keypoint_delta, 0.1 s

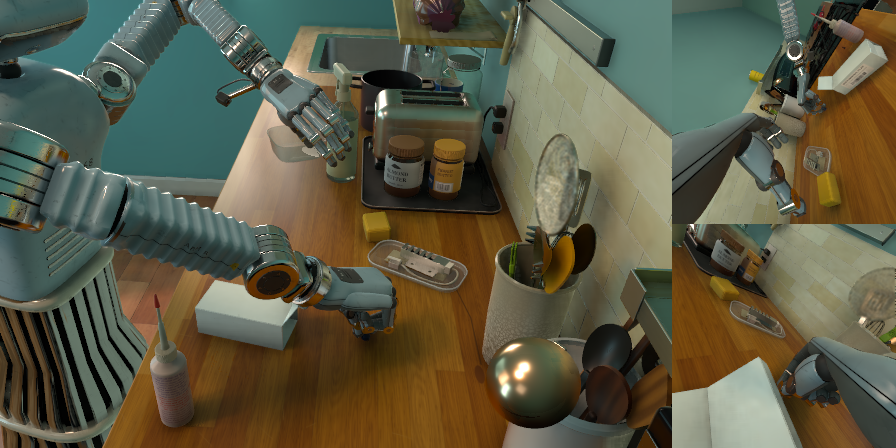R 63 589 637, 0 100 0, 89 0 46, 0, tips 19 77 126, 17 99 127, 7 69 80, -10 63 65, -21 61 57. L -16 436 942, 52 85 8, -42 18 89, 102, tips 16 -30 127, 25 -148 128, 6 -148 128, -11 -149 122, -28 -152 106. Camera 612, 1 54 84, 100 -3 0

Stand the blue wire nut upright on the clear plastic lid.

R500497500t498502499i500496499m500500497r500501500l501500499 L500500500498501504502499496t500500500i500499500m500500500r500500500
